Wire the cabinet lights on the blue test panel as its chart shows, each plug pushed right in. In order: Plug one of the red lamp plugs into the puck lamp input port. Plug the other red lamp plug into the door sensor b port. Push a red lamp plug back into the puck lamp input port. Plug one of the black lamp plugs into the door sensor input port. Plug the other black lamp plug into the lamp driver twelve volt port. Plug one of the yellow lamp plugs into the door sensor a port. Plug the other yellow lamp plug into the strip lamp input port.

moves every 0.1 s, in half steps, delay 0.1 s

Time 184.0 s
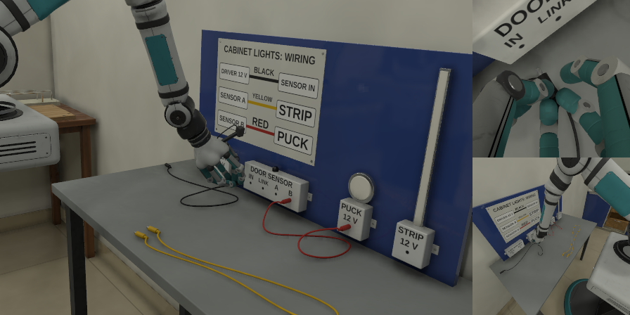C517 R502608555556580523440558446006t500490644i527491647m510507644r491508644l473491646e434467505

R510502507
hold
R500498497
hold
R503500500499498501500
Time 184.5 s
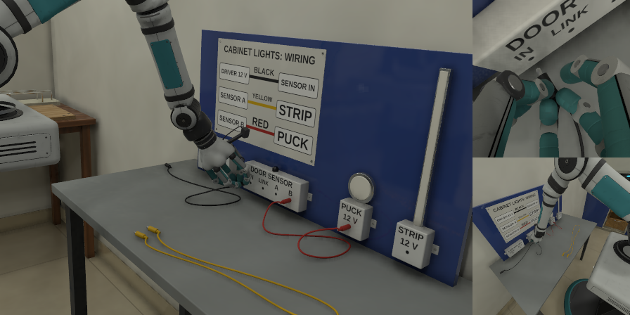C517 R505609558556579524441559445006t500490644i527491647m510507644r491508644l473491646e436470507

R507502504497498503500
R509502505497500503500
R509500505
R507498504
R506498503
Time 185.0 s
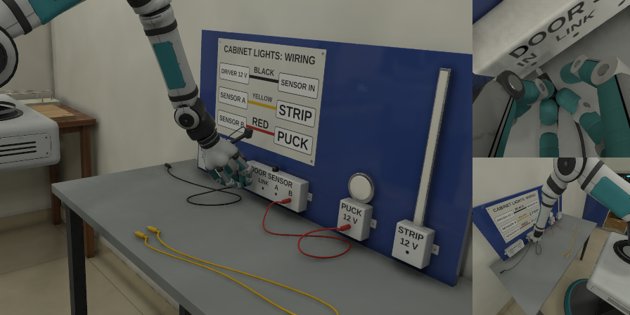C517 R507610560555581522440557444006t500490644i527491647m510507644r491508644l473491646e437471507

R506496503
R506496503
R506496503
R507496504
hold
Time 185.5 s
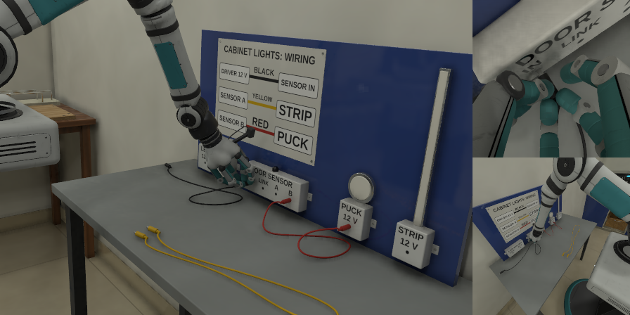C517 R508609561555581522440557444006t500490644i527491647m509508645r491508644l473491646e437472507

hold
R504498501
hold
hold
hold
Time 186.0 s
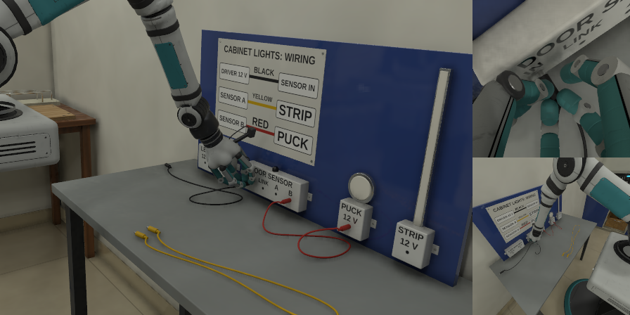C517 R508609561555581522440556444007t500490644i527491647m510509645r491509645l473491646e437472507

R506496500503500497500
R506498500507498493500
R504498498507498490500
R503498500508498488500
R503496503508498488500
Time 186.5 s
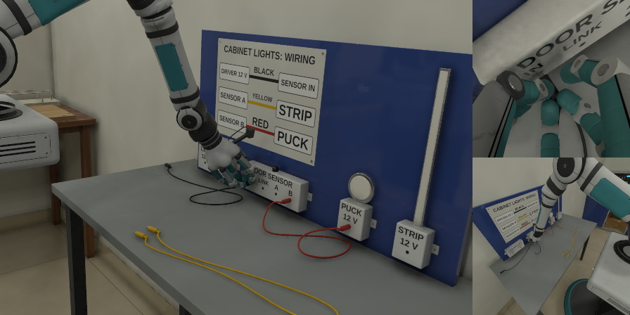C517 R508609561557578525442560445008t500490644i527491647m509509645r491510645l473491646e437473507

R503496503511496488500
R506494503511496488500
R506494503509498487500m495496497r504495497
R506494503508498488500
R504494504508498488500
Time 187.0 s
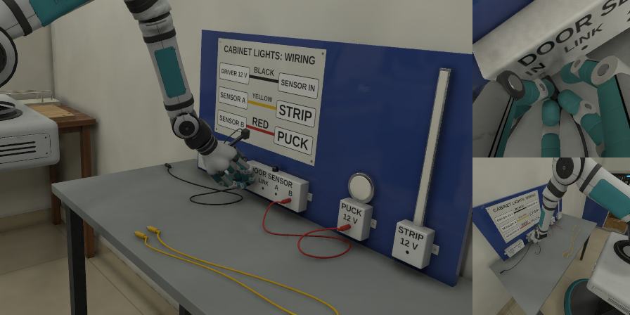C517 R508609561564570532450569448009t500490644i527491647m510511646r491511646l473491646e438474508

R507494504508498491500
R506494505507498493500
R507494504
hold
hold
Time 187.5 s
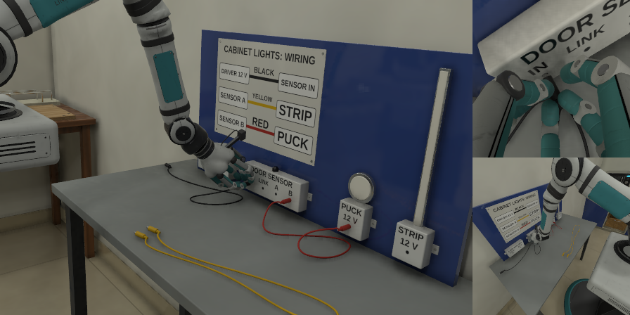C517 R508609561567565535454574450010t500490644i527491647m510511646r491511646l473491646e438475509

R510492507
R512490508
R513490509
hold
R515492508
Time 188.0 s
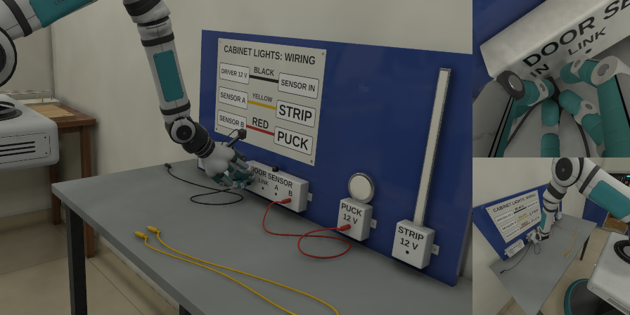C517 R509609562567565535454574450010t500490644i527491647m510512646r490510646l473491646e438475509

Rr506497497
R506500503m496497498r504500499
Rr501500500
Rm497500499r502500499l497497502
Rl496495503
Rl495493503
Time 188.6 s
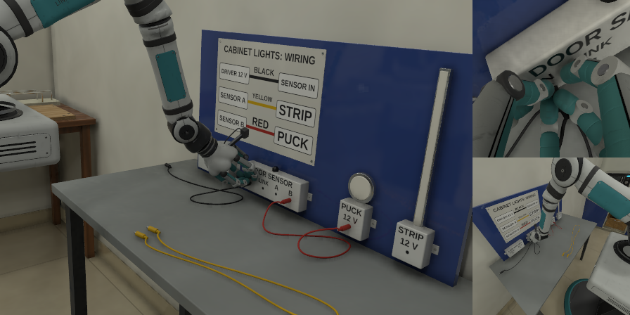C517 R510608563568564536455575451002t500491644i527491647m507506643r494505643l474493646e438475509

Rl493492504
R500498497l492492504
Rl491491503
Rl491492503
Rr502500500l491493502
Rl491494501
Rt500494502i495502500m503507503r497507503l498498501
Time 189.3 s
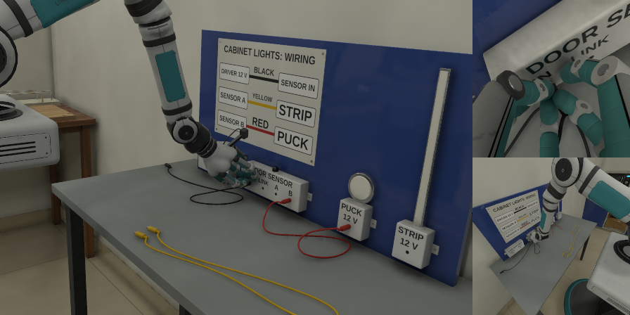C517 R510608563568564536455575451002t500491644i527491647m507506643r493505642l472490647e438475509

R499496499t500487503m506512504r493513504l509504499
R496496496t500486502i497501500m507513503r492515504
R491496495494498497500m507512503r493514504
R489492498490496493500t500493501m505508501r496508502l501500500
R489492501487496491500t500495501m501502500r499502500l498499500
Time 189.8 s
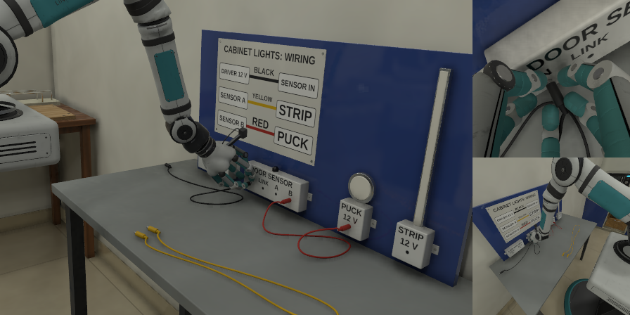C517 R509608562568564535456574449029t500479645i523492647m514519646r486519646l479493646e438475509

R489494501484496491500t500496501m499499500
R490492499482496490500r501499500
R490492499485496489500t500501500r501499500
R493494499490498493500t500502500
hold
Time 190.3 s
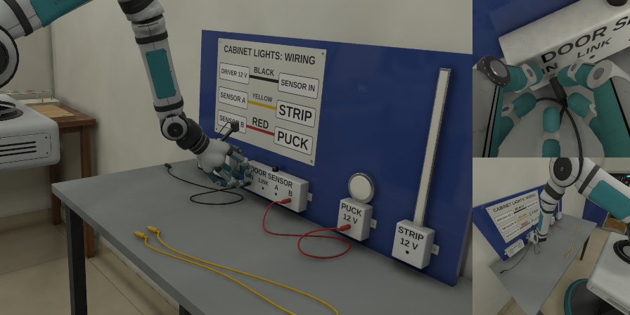C517 R506606563572562529465570437035t500474647i523492647m515520647r485520647l477492646e434474511

hold
R503506494
R505514491
R508516491
R507512493
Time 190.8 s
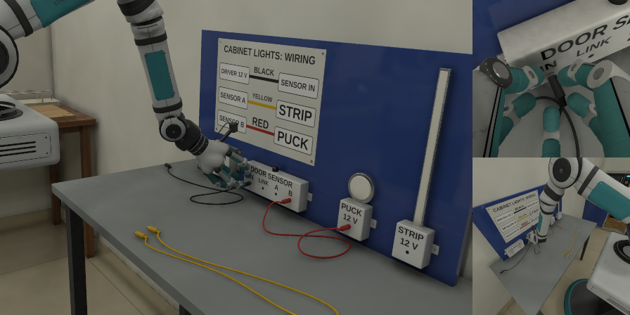C517 R507607562573562528466569436033t500475647i523492647m514520647r486520647l477492646e435475512

R506508497
hold
hold
hold
Rr500502501
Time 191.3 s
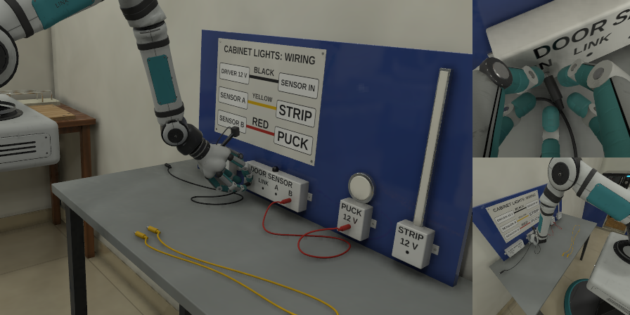C517 R508610562573562528466569436033t500475647i523492647m514520647r485519646l477492646e436477512

hold
hold
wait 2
Rr500502500
hold
hold
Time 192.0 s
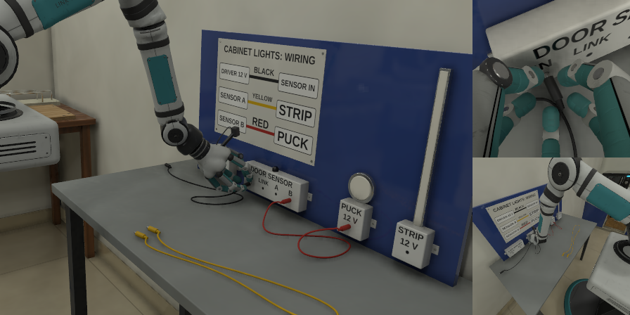C517 R508610562573562528466569436033t500475647i523492647m514520647r485519646l477492646e436477512

hold
Rr501502501
hold
hold
Rr500502501
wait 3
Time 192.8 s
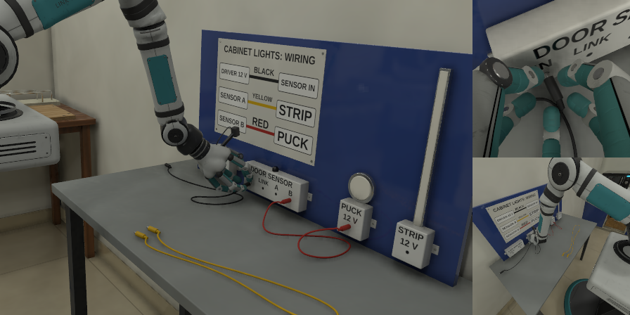C517 R508610562573562528466569436033t500475647i523492647m514520647r486520647l477492646e436477512

hold
hold
hold
hold
hold
hold
Rr500501500
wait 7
Rr499501501
hold
hold
hold
hold
hold
hold
Rr500502501
Rr500502500
hold
hold
hold
Rr500502501
hold
hold
R498500496
hold
R498500496
hold
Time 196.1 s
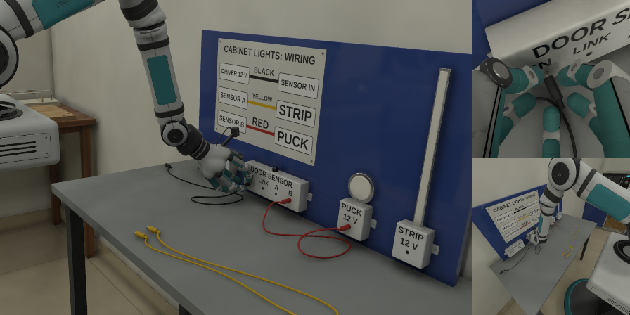C517 R508610562573562528466569436033t500475647i523492647m514520647r486519646l477492646e436477512

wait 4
Rt500504500i502499500m495493500r505493500l498499500
hold
Rm495493500
Ri501500500m495494500r505494500
Rm495494499r505494499
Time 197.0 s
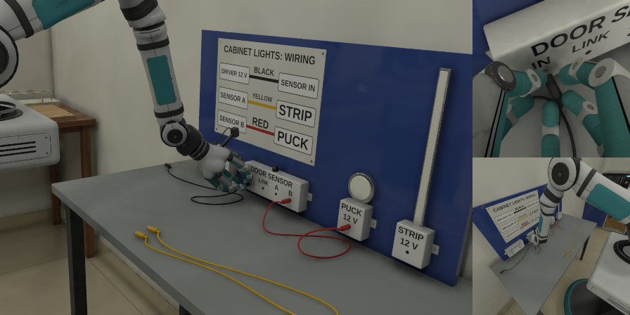C517 R508610561573562528466569436022t500479647i524492647m511514648r489514647l475492646e436477512

Rm494494499r506494499
Rm493495499r507494498
Rm492495499r508496499
Rm490494497r509496498
Rr512494495
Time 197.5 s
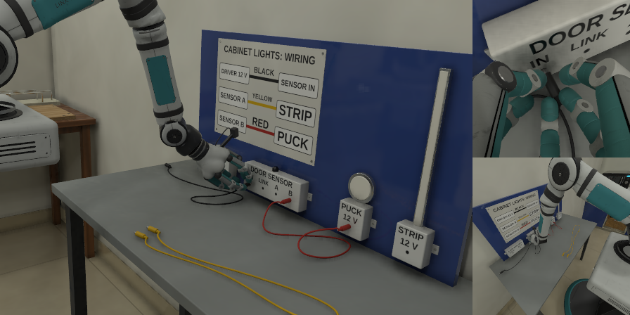C517 R507610561573563528465569436017t500479647i525492647m510512651r491510650l475492646e436477512

Rr513494494
Rr512495495
hold
R504494501
R503492503
R504490504
R504490504
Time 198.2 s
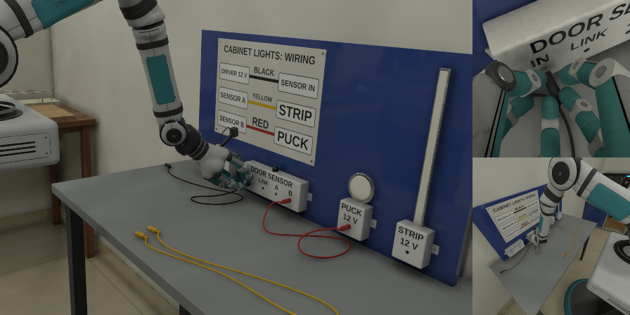C517 R507610561573563528465568436016t500479647i525492647m510512651r492509650l475492646e436477512

hold
R504492504
hold
hold
hold
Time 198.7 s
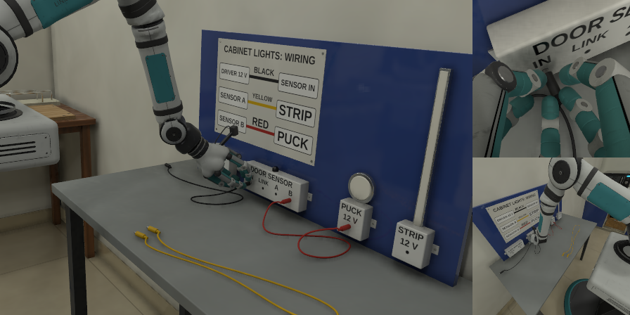C517 R507609561573563528465568436016t500479647i525492647m510512651r492509650l475492646e435476512

R507492504
hold
R509492505
R509492508
hold
R510492507
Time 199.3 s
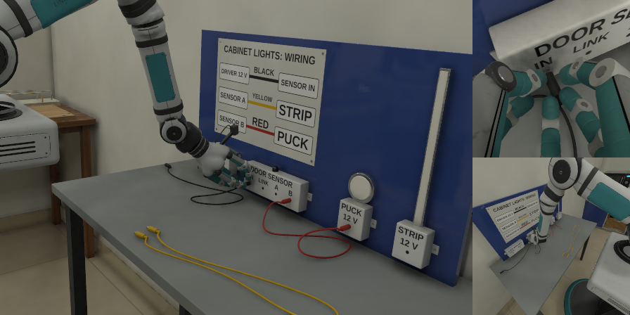C517 R507609562573563527465568436017t500479647i525492647m510512652r492510650l475492646e435476512

hold
hold
R510494507
R512492508
R513492509
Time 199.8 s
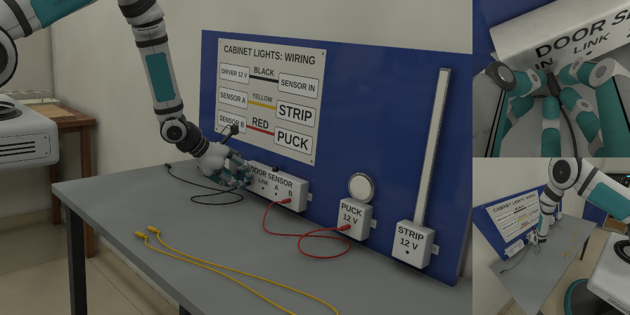C517 R507609562572563527465568436017t500479647i525492647m511513652r492510650l475492646e435476512

R515492511
hold
hold
hold
R504496501t500501500i494502500m498500495r501502496l506502500
R501496499t500497500i498501500m504508493r492511494l502501500
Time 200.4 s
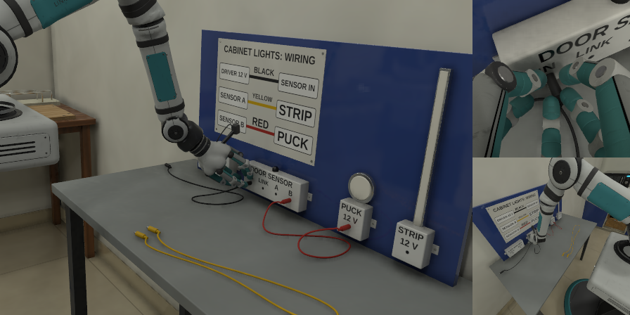C517 R508608563573563527465568436018t500479647i525492647m511513652r492511650l475492646e435476512

R498498496t500495500i501500500m506510491r489514493l499500500
R492498490t500495500m506510493r489515495
R491496489m503505500r492512498
R490492491m500500503r495508500
R487488491m499498504r498505502
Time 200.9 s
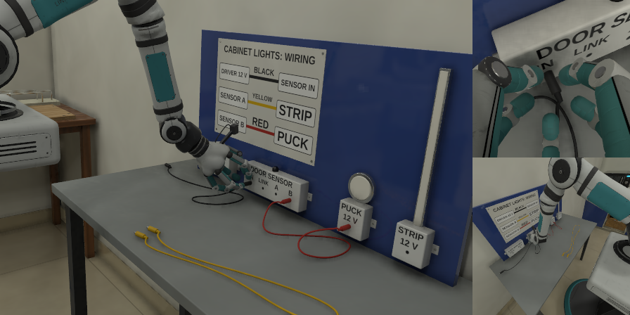C517 R507608562573562528466569436041t500474647i524492647m517523644r481525642l476492646e435476512

R481484491r500502503
R474474490r502499504
R465464488r504494503
R457456485497496503500r504493502
R450454490495490506500
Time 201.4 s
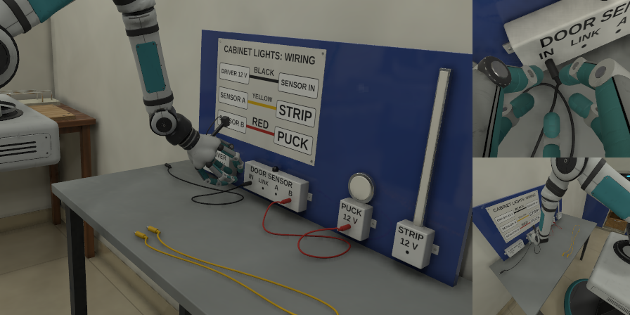C517 R500601559573563528466569436040t500474647i525492647m515521647r482525646l475492647e431470510

R442464520492480512500r502497500
R433478553488470519500
R432492578487462523500
R431500594486456525500
R431504600486450528500
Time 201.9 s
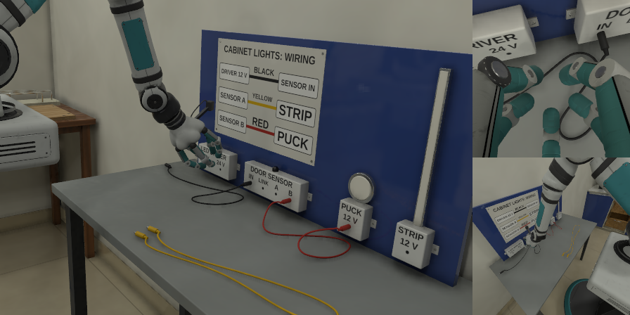C517 R482596572554575538475557422036t500474647i525492647m515521647r484521647l475492647e422459507

R431504602487446529500
R431502602489442527500
R430502604491440527500
R429502605496438526500
R432502605501436523500
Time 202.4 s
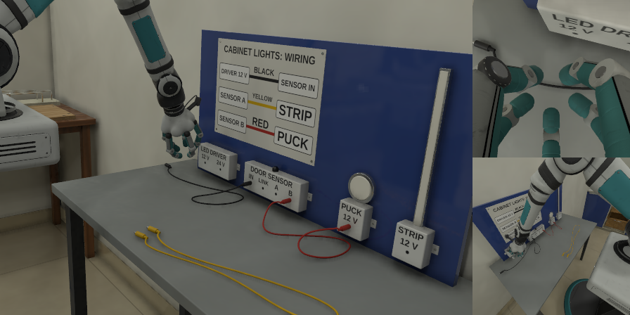C517 R462598600512588545507545411036t500474647i525492647m515521647r484521647l475492647e421464512

R436506601505440521500
R442510593508446518500
R464524581509456514500
R488538567509466511500
R507546546507480507500
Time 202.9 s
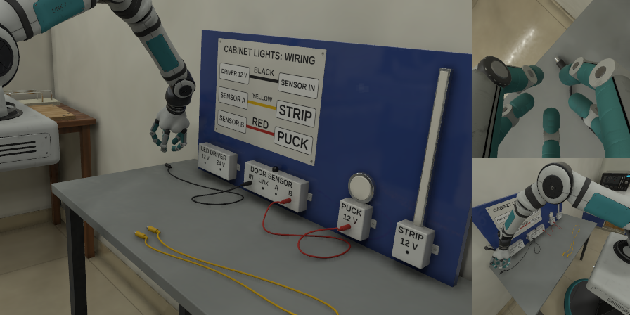C517 R447602625476586545540551424036t500474647i525492647m515521647r484521647l475492647e424483524

R517542529506490503500
R515524513
hold
hold
hold
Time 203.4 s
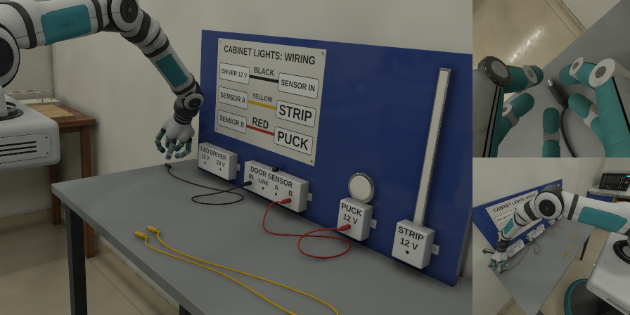C517 R449610631471584546545554429036t500474647i525492647m515521647r484521647l475492647e427498528

R493520493501494501500t500498500i502499500m501501500r499501500l498500500
R487540491501488501500
R491540492
R496526496
R498516496
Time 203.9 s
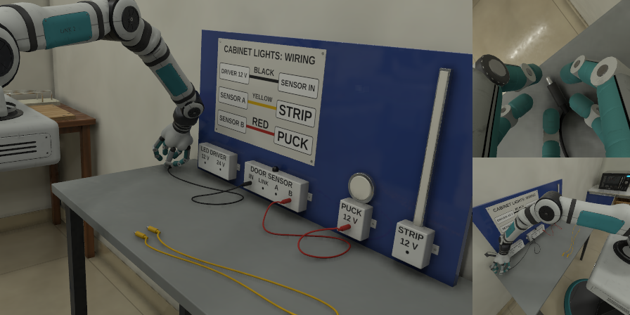C517 R447617630468584545548555432039t500472647i526491647m516522647r484522647l474492647e428503529

R500508497
R500502497
R500502497
Rm501502501r500502501
Rm501503501r500503501
Rt500502500i498501500m500501501r501501501l502500500
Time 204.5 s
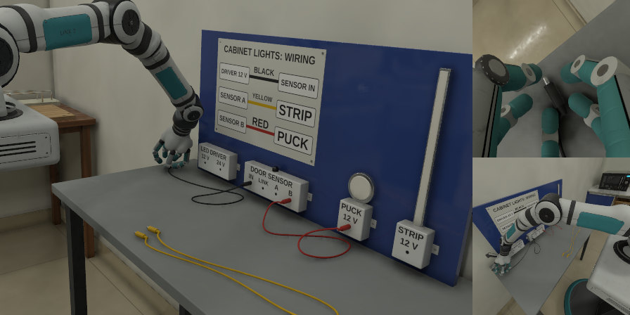C517 R447619629469584545548555431037t500472647i527491647m516521646r484520646l473492647e428505529

R501502496t500506500i494502500m497498501r503498501l505501500
R503504494t500509500i491503500m495495501r505495501l508502500
R503506494t500510500i490503500m494493501r507493501l510503500
R500506494t500505500i494502499m497497500r504497500l510503500
R500506494t500506500i494502499m500501500r501501500l505502500
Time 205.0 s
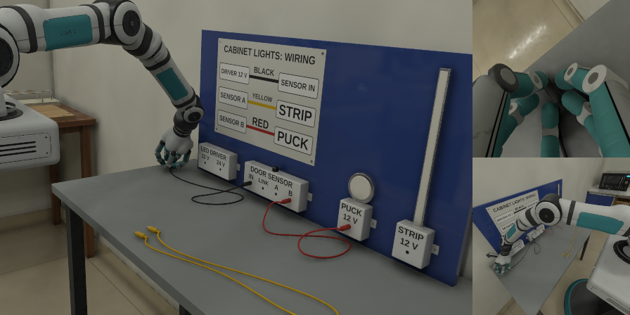C517 R448619629469584545548555431019t500482647i518494647m511513647r489513647l482494647e428505529

R501506493t500501500i497501499m498500500r502500500l502501499
R501506493t500506497i491503496m493494497r506494497l507502496
R501508493t500505497r507494497l507502496
hold
hold
